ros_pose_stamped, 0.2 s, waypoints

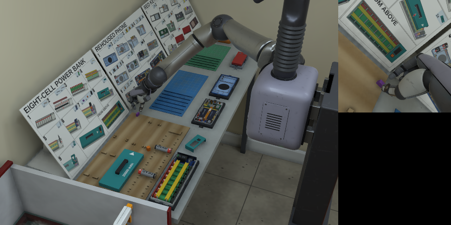R 614 -183 41, 0 0 -100, 100 -9 0, 6, tips 13 26 105, 13 53 106, 5 36 63, -8 34 55. Base. Camera -64 1010 1065, 33 -72 -61, -92 -40 -1
pose: {position: {x: 0.6140, y: -0.1826, z: 0.0405}, orientation: {x: -0.740, y: -0.673, z: 0.001, w: 0.001}}
gripper: {position: 0.0055}
thumb: {thumb_x: 0.0128, thumb_y: 0.0264, thumb_z: 0.1050}
index: {index_x: 0.0127, index_y: 0.0528, index_z: 0.1057}
middle: {middle_x: 0.0053, middle_y: 0.0363, middle_z: 0.0625}
ring: {ring_x: -0.0083, ring_y: 0.0339, ring_z: 0.0551}
base: {forward: 0.0000, left: 0.0000, turn_left: 0.000}

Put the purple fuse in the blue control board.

pose: {position: {x: 0.6163, y: -0.1843, z: 0.0324}, orientation: {x: -0.741, y: -0.672, z: 0.000, w: -0.002}}
gripper: {position: 0.0054}
thumb: {thumb_x: 0.0129, thumb_y: 0.0264, thumb_z: 0.1050}
index: {index_x: 0.0125, index_y: 0.0527, index_z: 0.1057}
middle: {middle_x: 0.0053, middle_y: 0.0371, middle_z: 0.0621}
ring: {ring_x: -0.0084, ring_y: 0.0346, ring_z: 0.0548}
